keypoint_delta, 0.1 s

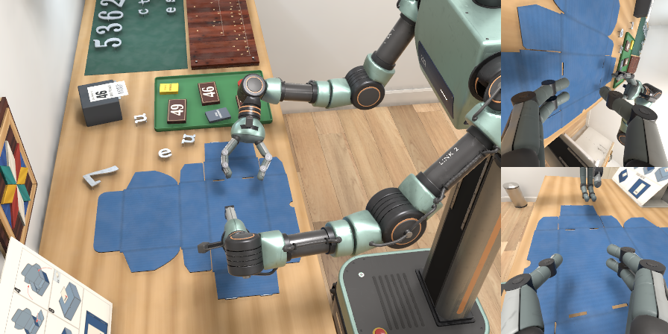R -17 1054 1073, -8 50 -86, -99 -13 2, 66, tips 0 -42 145, 12 41 147, -12 41 147. L -48 1034 865, -15 62 77, -12 -79 61, 45, tips 0 31 146, 12 -30 146, -12 -30 146. Base. Camera 1957, 0 69 72, 100 0 0

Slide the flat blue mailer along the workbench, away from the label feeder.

R500507500504501500495500500t500500500i500500500m500500500 L500506500499497502500504497t500501500i500500500m500500500 B500500500
